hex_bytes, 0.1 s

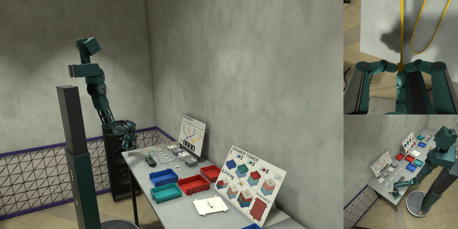R -451 774 2001, -17 96 -20, 33 -14 -94, 12, tips 0 -17 137, 16 9 137, -8 4 133. Base. Camera 825, -1 23 97, 100 6 0

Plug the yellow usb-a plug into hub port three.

8088B37C679D8366C2FEF800800800800800800800800800800800800
